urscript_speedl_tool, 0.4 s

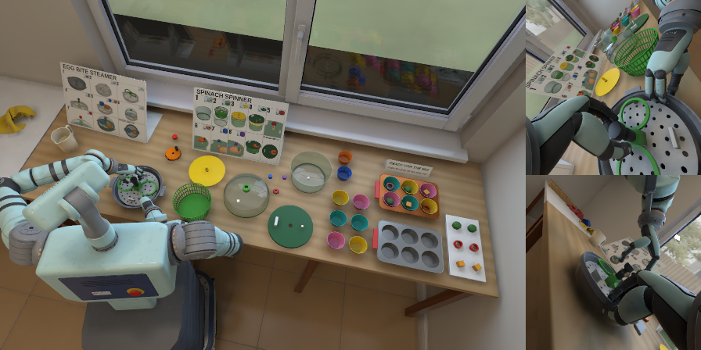R -450 1315 627, -22 91 36, -46 -42 78, 3, tips 13 33 104, 17 47 104, 4 49 104. L -505 1255 714, -2 100 0, -91 -2 -40, 38, tips 13 -14 104, 18 -64 105, 3 -64 105. Base. Camera 1354, 3 86 51, 100 -3 0

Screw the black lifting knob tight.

speedl(in_tool([0.000, 0.000, 0.000, 0.00, 0.00, 0.00]), a=5) # right
rq_move(255) # right
set_thumb([0.000, 0.000, 0.000]) # right
set_index([0.000, 0.000, 0.000]) # right
set_middle([0.000, 0.000, 0.000]) # right
speedl(in_tool([-0.001, -0.001, 0.000, -0.01, 0.00, -2.20]), a=5) # left
rq_move(137) # left
set_thumb([0.000, -0.002, 0.000]) # left
set_index([0.000, 0.000, 0.000]) # left
set_middle([0.000, 0.000, 0.000]) # left
set_base([0.000, 0.000, 0.000])
